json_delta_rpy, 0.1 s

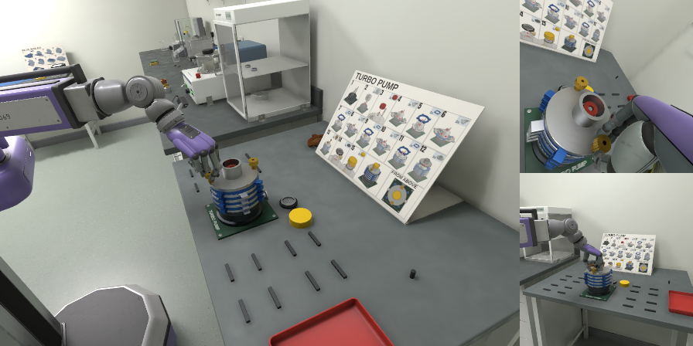R 542 -376 153, 0 1 -100, 49 -87 -1, 16, tips 14 31 121, 24 63 123, 6 62 122, -8 31 76, -18 32 68. Base. Camera 359 -954 516, 41 73 -54, 83 -55 -11

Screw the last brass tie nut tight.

{"arm": {"position": {"x": 0.5, "y": -0.2, "z": -0.1}, "rotation": {"roll": 0.1, "pitch": -0.2, "yaw": -11.2}, "grip": 0.01, "thumb": {"thumb_x": 0.4, "thumb_y": 2.7, "thumb_z": -1.4}, "index": {"index_x": -0.3, "index_y": -2.5, "index_z": -0.7}, "middle": {"middle_x": 0.1, "middle_y": -1.9, "middle_z": -0.6}, "ring": {"ring_x": 0.1, "ring_y": -0.4, "ring_z": -1.9}, "little": {"little_x": 0.8, "little_y": 0.1, "little_z": -1.9}}}
